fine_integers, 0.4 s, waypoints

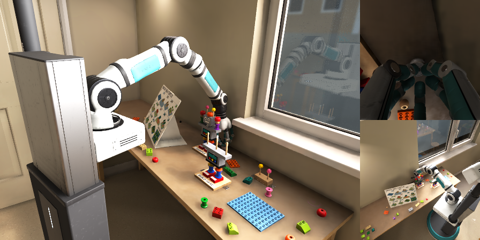R 719 -121 37, 9 -17 -98, 4 -98 17, 17, tips 0 -17 147, 16 -5 146, 10 13 147, -10 13 147, -16 -5 147. Base. Camera -355 -721 619, 71 61 -35, 66 -75 1
71910,-12117,3694,29695,727,1267,1735,0,-1692,14693,1588,-531,14644,986,1333,14664,-983,1328,14661,-1601,-488,14654,0,0,0

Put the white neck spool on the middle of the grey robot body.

71907,-12123,3693,29695,726,1267,3770,0,-2737,14689,2526,-843,14638,1618,2179,14665,-1614,2173,14662,-2548,-804,14656,-2,6,-1
